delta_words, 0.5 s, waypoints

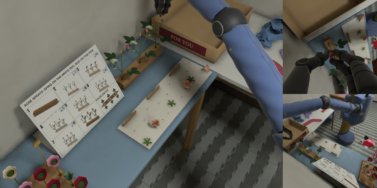R 87 924 1263, -7 97 -23, 35 -19 -92, 4, tips 0 -14 177, 15 16 179, -15 9 177. Base. Camera 1183, 0 78 62, 100 0 0

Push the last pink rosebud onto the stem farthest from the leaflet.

R right 13 down 8 away 3 tipaway 1 tipleft 3 close 4t500502499i500495498m500501500 B500500500
